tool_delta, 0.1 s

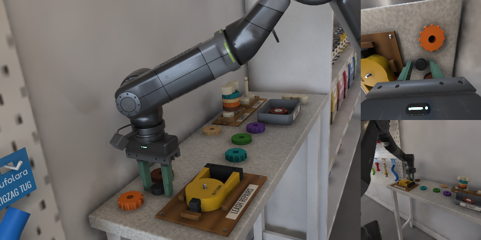R -94 401 706, 1 100 0, -85 1 52, 46. Base. Camera 416, -4 34 94, 99 11 0

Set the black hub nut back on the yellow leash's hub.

R500500500499500500460 B500500500
